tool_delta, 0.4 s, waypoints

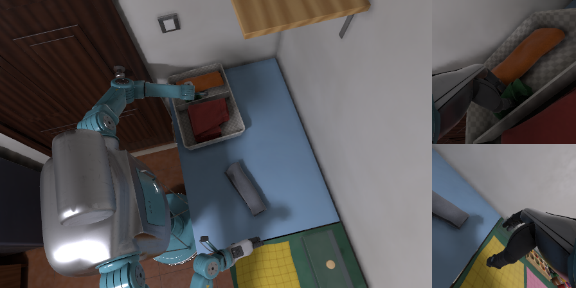R 42 1080 8, 26 96 9, 91 -27 31, 80, tips 15 -1 124, 21 94 126, 4 94 125. L -221 1206 767, 0 100 -1, 27 -1 -96, 7, tips 16 -28 125, 21 -51 126, 2 -49 126. Base. Camera 2044, -7 93 37, 100 7 0

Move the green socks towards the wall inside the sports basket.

R500500500t500500500i500500500m500500500 L552502507501506500493t502467488i498521490m503510494 B500500500
